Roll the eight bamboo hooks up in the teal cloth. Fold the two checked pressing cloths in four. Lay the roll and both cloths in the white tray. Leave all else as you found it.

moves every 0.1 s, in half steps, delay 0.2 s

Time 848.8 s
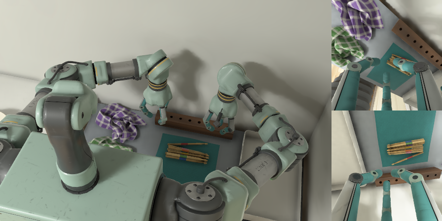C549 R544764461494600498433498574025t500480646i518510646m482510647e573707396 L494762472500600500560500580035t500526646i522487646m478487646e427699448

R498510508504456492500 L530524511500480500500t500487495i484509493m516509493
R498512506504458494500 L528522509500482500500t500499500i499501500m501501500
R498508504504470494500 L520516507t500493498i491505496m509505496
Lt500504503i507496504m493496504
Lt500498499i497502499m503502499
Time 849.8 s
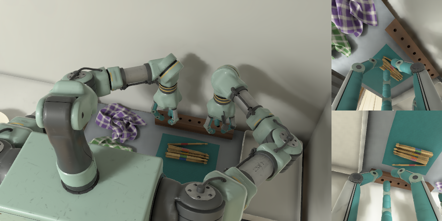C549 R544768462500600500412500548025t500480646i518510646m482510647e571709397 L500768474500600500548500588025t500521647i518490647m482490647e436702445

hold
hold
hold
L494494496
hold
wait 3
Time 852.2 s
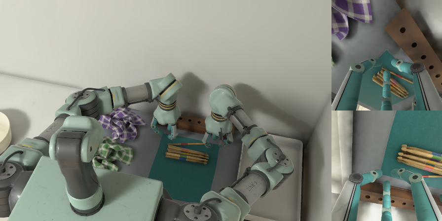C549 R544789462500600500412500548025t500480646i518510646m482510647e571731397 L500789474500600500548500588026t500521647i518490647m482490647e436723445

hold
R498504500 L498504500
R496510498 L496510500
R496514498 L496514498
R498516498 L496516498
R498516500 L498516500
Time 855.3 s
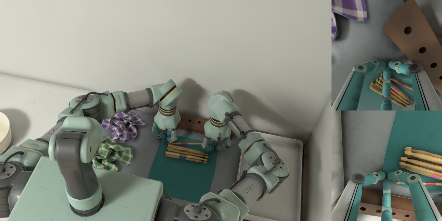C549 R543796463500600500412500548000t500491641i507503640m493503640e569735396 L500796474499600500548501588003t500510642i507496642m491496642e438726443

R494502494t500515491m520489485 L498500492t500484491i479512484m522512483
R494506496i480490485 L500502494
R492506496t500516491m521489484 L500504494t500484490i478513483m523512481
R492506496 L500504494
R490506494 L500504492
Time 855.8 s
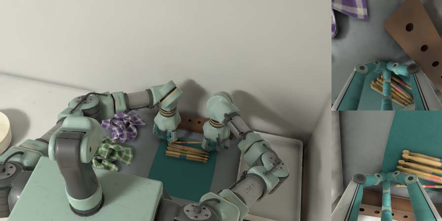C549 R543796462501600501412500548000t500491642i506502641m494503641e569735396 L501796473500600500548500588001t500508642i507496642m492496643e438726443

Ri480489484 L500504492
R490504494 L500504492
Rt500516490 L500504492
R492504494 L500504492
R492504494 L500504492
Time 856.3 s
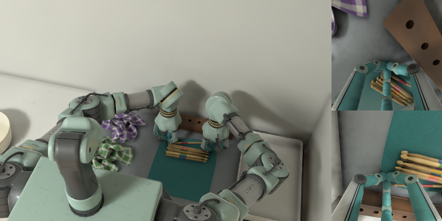C549 R542796462501600501412500548000t500492642i506503641m494503641e569736396 L501796473500600500548500588001t500508642i507496642m492496643e438726443

L500504492
hold
hold
hold
R496506496
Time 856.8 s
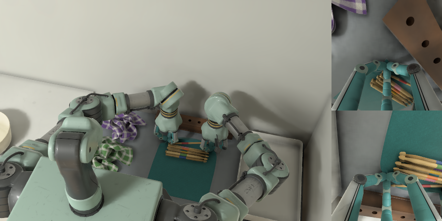C549 R541796461501600501412500548000t500492642i506503641m494503641e569736396 L502796472500600500548500588001t500508642i507496642m492496643e438726443

hold
hold
R496500496 L496498496
R498496496 L496494496
R500490498498500502500 L494490498
R500486498i479489484m522488483 L494486500
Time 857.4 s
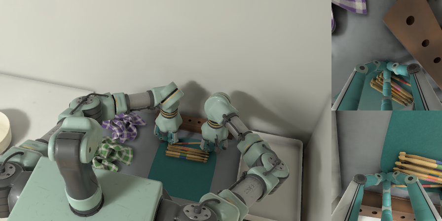C549 R541796461500600500412500548000t500492642i506503641m494503641e569736396 L501796472500600500548500588001t500508642i507496642m492496643e438726443

R502482498 L494482500
R500480498 L494480498t500484490m523512482
R502480498t500514491i479489483 L494480498
R502480498 L494482498
R502482498500498500500t500515491m521488484 L494482498
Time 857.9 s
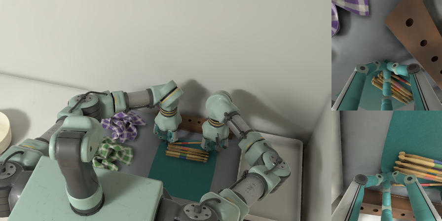C549 R542794461500600500412500548000t500494641i505502641m495502641e570734396 L501793472500600500548500588000t500508642i506496642m493497642e437725444

R500482498t500494505i505503505m494504506 L494484498500500498500i478513483
Rt500496505i503503505m496503506
Rt500498503i501502504m498502504 L496492500
Rt500503501i498499501m502499501 Lt500483490
Rt500505500i496498500m504497500 L498496498
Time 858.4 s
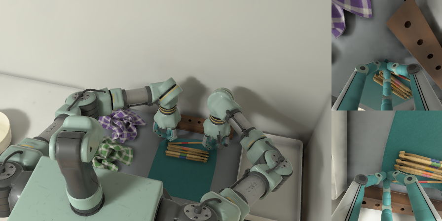C549 R542791461499600500412500547005t500489646i509505646m491505646e571732396 L500791472500600500548500588000t500508642i506496642m493497642e435723445

Rt500505500i496497500m505497500
Rt500507497i491495495m509495495 Lt500483489i478513482
Rt500511494i486492491m514492491 L496498498m524513481
Rt500505497i493496496m506496496
hold
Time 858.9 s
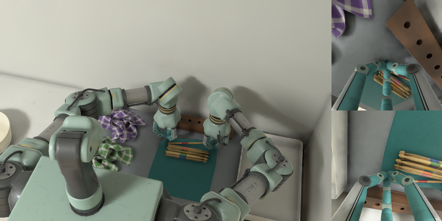C549 R542791461499600500412500547000t500493647i506503647m494503647e571732396 L500791472500600500548500588000t500508642i506496642m493497643e435723445

R498498498500496500500t500503499i496498498m504498498
R502498496500492500500t500501499i498499498m502499498
R504498496500488500500t500493499i506504499m494504499
R504498494500486500500t500498499i501501499m499501499
R504500496500484498500t500492500i507504500m493504500
R504500496500484498500t500497500i503502500m497502500
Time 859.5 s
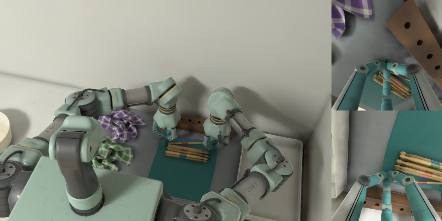C549 R543791461499600499410500543005t500489646i508505646m492505646e571733396 L500791472500600500548500588000t500508643i506496642m493497643e435723445

R504500496502486498500t500490500i509505500m491505500
R504500496502486500500t500498500i503501500m497501500
R504500494500486500500t500492500i508505500m492505500
R504498496500484500500t500498500i503502500m497502500
R504498496500484500500t500491500i508505500m492505500
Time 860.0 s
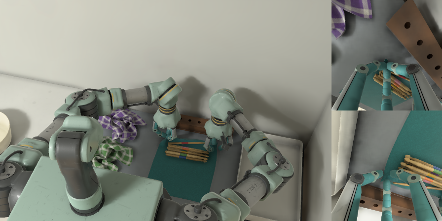C549 R544792460500600500406500533021t500481646i515509646m484509646e571733395 L500791472500600500548500588000t500508643i506496642m493497643e435723445

R504498496500486500500
R502498496500490500500
R502498496
hold
hold
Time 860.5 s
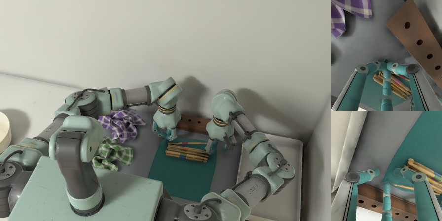C549 R546793460500600500403500524040t500472646i524514646m476514646e572734394 L500791472500600500548500588000t500508643i506496642m493497643e435723445

hold
R498502500
R498506500
R498510500
R498510500
R498508500
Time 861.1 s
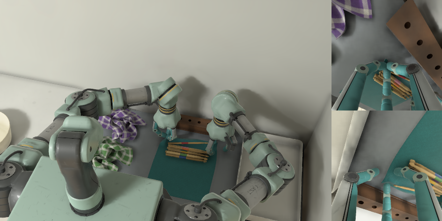C549 R546794460500600500403500524040t500472646i524514646m476514646e572734394 L500791472500600500548500588000t500508643i506496642m493497643e435723445

hold
hold
hold
hold
R498500498
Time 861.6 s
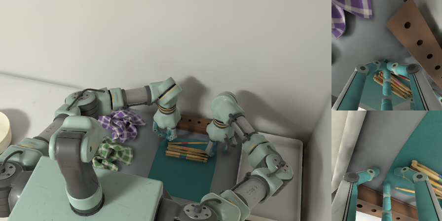C549 R546795460500600500403500524040t500472646i524514646m476514646e571735394 L500791472500600500548500588000t500508643i506496642m493497643e435723445

R498502498m499500501
R498504498
R498506498
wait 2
R498504498i500500501
Ri501501501
Rt500505499i495497499m505497499
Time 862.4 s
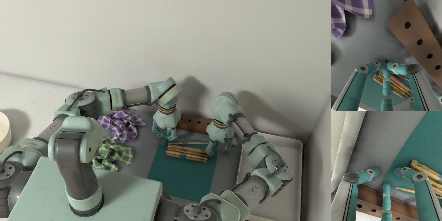C549 R546795461499600500403499524040t500472646i524514646m477513646e571735394 L500791472500600500548500588000t500508643i506496642m493497643e435723445

R496504498500500498500t500511496i487493495m512493495
Rt500501500i499500500m500500501
Rt500502500i497498500m503498500
Rt500505499i493496498m507496498
R498502498t500511496i486492494m513493494
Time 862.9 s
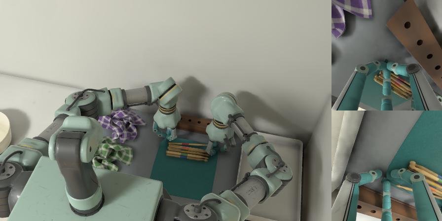C549 R546796461500600500403500524026t500478645i518510644m483510644e571735394 L500791472500600500548500588000t500508643i506496642m493497643e435723445

R496502498t500514494i483490491m517491491
R496500498t500508498i491495496m509495496
R496500498t500491505i510507506m489507506
R496502498t500490505i507505505m493505505
R496504498t500498502i499500501m501500501
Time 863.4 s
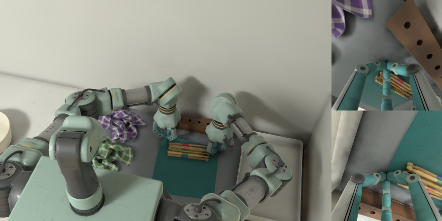C549 R545796461500600500403500524005t500489642i509504642m491504642e571736394 L500791472500600500548500588000t500508643i506496642m493497643e435723445

R494508498t500507497i489494495m511494495
R494506498t500515492i480489487m520489487
Rt500515492i481489486m519489486
Rt500509496i484493491m516493491
Rt500510495i483492489m518492489
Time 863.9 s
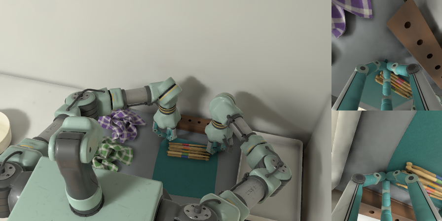C549 R545796461500600500403500524001t500491641i508502642m492502642e570736395 L500791472500600500548500588000t500508643i506496642m493497643e435723445

R496502498t500512493i480490486m520491486
Rt500514492i478489484m522490484
R494504498t500515491i477489482m523489482
Rm524489482
R494502498t500515491
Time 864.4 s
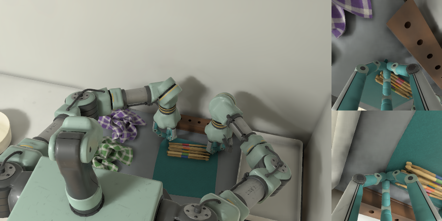C549 R545796461500600500403500524000t500491642i507501642m492502642e570736395 L500791472500600500548500588000t500508643i506496642m493497643e435723445

hold
R494504498
R494504498i477490483
R492504498
R492502498
hold
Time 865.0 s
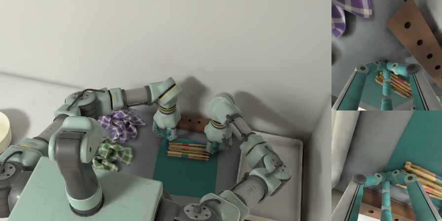C549 R544796461500600501403500524000t500492642i507501641m492502642e570736395 L500791472500600500548500588000t500508643i506496642m493497643e435723445

R494504498t500515491
hold
hold
hold
R496502498
hold
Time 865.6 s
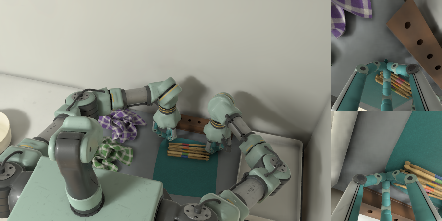C549 R544796461500600500403500524000t500492642i507501641m492502642e570736395 L500791472500600500548500588000t500508643i506496642m493497643e435723445

hold
R496498498
R496494498
R494490498
R496488498
R496484498
R498484498498500500500
R496482498
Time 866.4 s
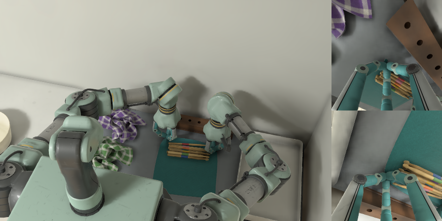C549 R543795461500600500403500524000t500492642i507501642m492502642e570735395 L500791472500600500548500588000t500508643i506496642m493497643e435723445

R496484500
R496484500
R496484500
hold
hold
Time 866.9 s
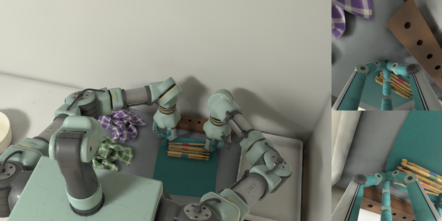C549 R543793461500600499403500524000t500492642i507501642m492502642e570733396 L500791472500600500548500588000t500508643i506496642m493497643e435723445

hold
hold
R498492498502498500500 L496492496502500500500
R498490498506498498500 L496488496504500498500
R498488496508500498500 L496484496506500498500
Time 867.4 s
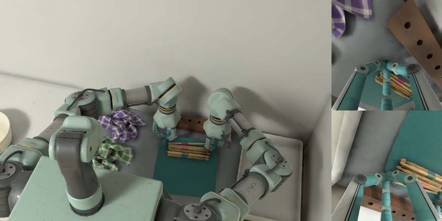C549 R543792461500600499403500523000t500492642i507501642m492502642e570733396 L500791472500600500548500588000t500508643i506496642m493497643e435723445

R496488494510500498500 L494484496508500498500
R496486494510500498500 L494484496508500498500
R496486494510500498500 L494486494508500498500
R496488494508500496500 L496486494506500498500
R498490494508500496500 L496486492506500498500
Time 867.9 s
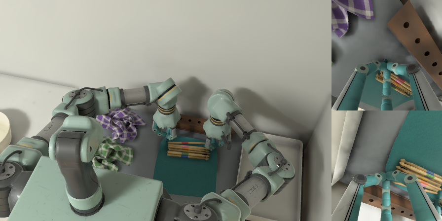C549 R543790461501600506403500523000t500492642i507501642m492502642e573733394 L500789472501600505548495588000t500508643i506496642m493497643e432723446

R498490494508500496500 L494486492506500498500
R496490492508500498500 L494488492508500498500
R496490492510500498500 L494488492508500498500
R496490492510500498500 L494490492508500498500
R496490492510500498500 L494490492506500498500e494492504
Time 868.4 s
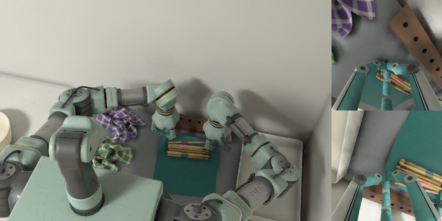C549 R543789460503599511403500523000t500492642i507501642m492502642e575733391 L499787471502600509548491587000t500508643i506496642m493497643e430722447

R496490492510500496500 L494492490506500498500e494486506
R496492490510500496500 L495492488506500498500
R497492488510500496500 L495492488508500498500
R495492486510500498500 L495492486508500496500
R495492486512500499500 L495490486508500496500e492494504
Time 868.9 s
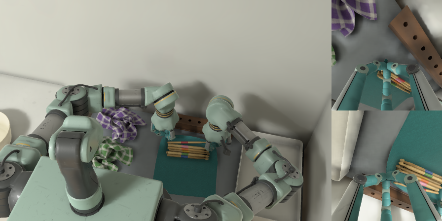C549 R543787459505598518403500523000t500492642i507501642m492502642e577734388 L499785469503599514547486587000t500508643i506496642m493497643e427720448

R495492484512500499500 L493492484508500498500e492490504
R495492484512500497500 L493492482508500498500e494484506
R495492482510500496500 L493494480506500498500e494490504
R493494482510500496500 L493494480506500498500e492492504
R495494482510500496500 L493494480506500498500e496496502
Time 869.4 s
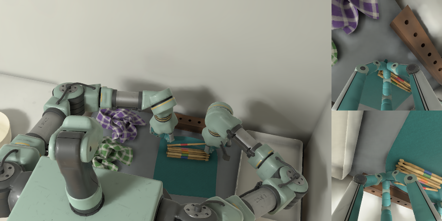C549 R542786456506596526403500523000t500492642i507501642m492502642e580736383 L498784466505598520547480586000t500508643i506496642m493497643e425718449

R493494480512500497500 L493494480508500498500e494488504
R493494478512500499500 L493496478508500498500e494486504
R495494478510500498500t500515491 L493496480508500498500e496484504
R495496484508500498500 L493498484
Ri476490482
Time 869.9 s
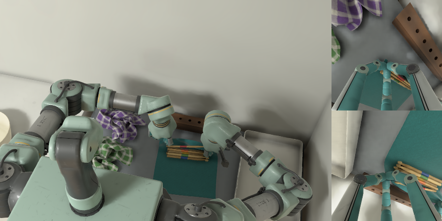C549 R541786453508594534403500523000t500492642i507501642m492503642e582737379 L497784463506597525547475585000t500508643i506496642m493497643e424715450

R496498496m525487481 L496498496
hold
hold
Rt500516490
Ri476489481
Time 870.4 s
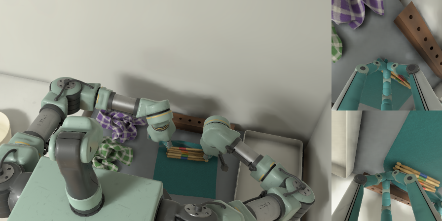C549 R541786451508593536403500523000t500492642i507501642m492503643e582737378 L497784461506596527547474584000t500508643i506496642m493497643e424715450

hold
R496496496498500500500m525487480 L496498494
R496498490496500500500 L495498488
R495498484 L493500484
R495498482496500500500 L493500482
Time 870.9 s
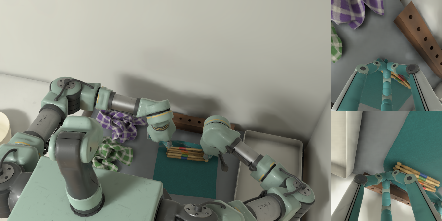C549 R541786451508593536403500523000t500492642i507501642m492503643e582737378 L497784461506596527547474584000t500508643i506496642m493497643e424715450

R495498480496500502500 L493502482
R495500482494500502500 L493502482
R495500482494500502500 L493502482
R493500484 L493502482e500500500
R493500484496500502500 L493502482e500490502
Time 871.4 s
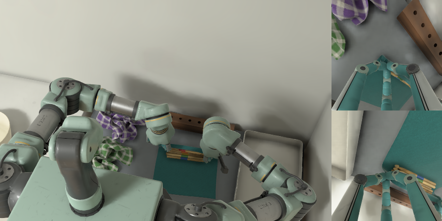C549 R540786447508594532403500523000t500492642i507501642m492503643e583737377 L496785457506596527547474584000t500508643i506496642m493497643e423715450

R495502484496500502500 L493502484e502488502
R495502484494500500500 L493502482e500490502
R495502484494500500500 L493502484
R495502484494500500500 L493504484
R495502484494500502500 L493504484
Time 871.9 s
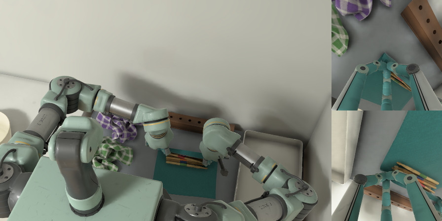C549 R540787444507595529403500523000t500492642i507501642m492503643e584736377 L495785454506596527547473584000t500508643i506496642m493497643e423713451

R497502484 L493506482498500500500
R495504484496500502500 L493506482
R495504484496500502500 L493506482
R495506484494500502500 L493506482498500500500
R497504484 L493506484
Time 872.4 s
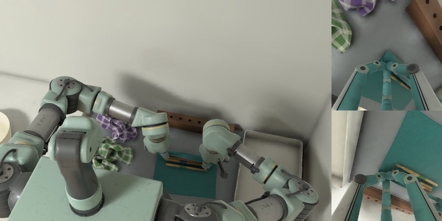C549 R539788441506596526403500523000t500492642i507501642m492503643e584736376 L494787451506596526547474584000t500508643i506496642m493497643e423715451

R497506486494500500500 L493508484
R497506488 L495508486498500500500
R496506490494500500500 L495508486
R496506490 L494508490498500502500
R496506492496500502500 L496508492
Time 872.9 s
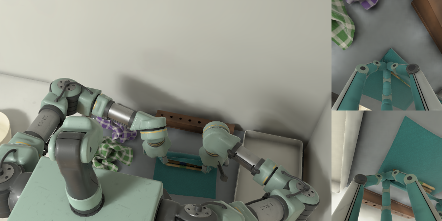C549 R539790438505597522403500523000t500492642i507501642m492503643e584736375 L493789448506597525547475585000t500508643i506496642m493497643e423716450

R498504494496500502500 L496506496498500500500
R498502498
hold
L498498498
hold
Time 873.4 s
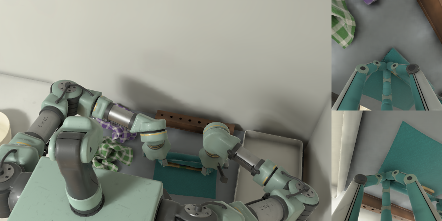C549 R539791438504598519403500523000t500492642i507501642m492503643e584737375 L493791447506597524547476585000t500508643i506496642m493497643e423717450

hold
hold
hold
hold
hold
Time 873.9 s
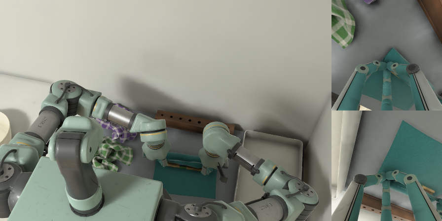C549 R539791438504598519403500523000t500492642i507501642m492503643e584737375 L493791447506597524547476585000t500508643i506496642m493497643e423717450

hold
hold
hold
hold
hold
